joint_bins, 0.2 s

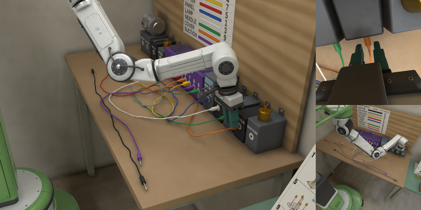R joints 75 39 -47 80 33 -96 -25, 724 -457 920, 20 0 -98, 0 -100 1, 24. Torso joints 552. Base. Camera 121 -1336 1553, 32 82 -48, 93 -37 -2

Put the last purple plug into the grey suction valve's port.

136 123 130 148 123 113 151 64 128 128 128 128
